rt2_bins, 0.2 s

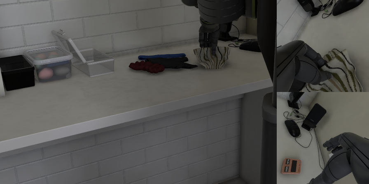R 571 51 250, 0 0 -100, 100 0 0, 81, tips 13 -10 103, 18 89 104, 3 90 105, -11 90 102, -24 88 86. L 570 309 46, 0 0 -100, -98 -21 0, 0, tips 12 -30 105, 19 -42 105, 3 -41 105, -10 -38 103, -24 -40 92. Camera -746 91 374, 88 34 -33, 33 -94 -6

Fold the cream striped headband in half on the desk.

0 128 128 128 128 128 128 0 128 128 128 128 128 128 128 128 128 128 128 128 128 128 128 103 118 152 128 128 128 255 128 128 128 128 128 128 128 128 128 128 128 128 128 128 128
